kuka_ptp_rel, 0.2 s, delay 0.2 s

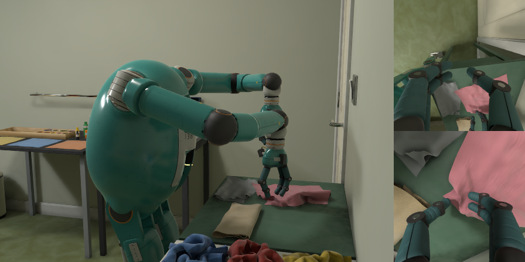R joints 74 35 -69 94 75 -89 24, 438 -60 857, -1 -1 -100, 67 74 -1, 32, tips 0 -25 146, 12 24 146, -12 24 147. L joints 59 74 -46 118 -92 94 46, 388 283 957, 1 0 -100, 98 -17 1, 26, tips 0 23 145, 12 -21 146, -12 -21 146. Torso joints 487. Base. Camera 575 -1431 1299, -27 95 -17, 96 28 -1

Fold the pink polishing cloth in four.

R: PTP_REL {A1 0.58, A2 0.88, A3 0.58, A4 0.61, A5 1.00, A6 -0.23, A7 -3.17}
L: PTP_REL {A1 0.59, A2 -0.87, A3 -0.28, A4 -0.63, A5 -0.03, A6 0.53, A7 0.55}
L: GRIP(31.3)
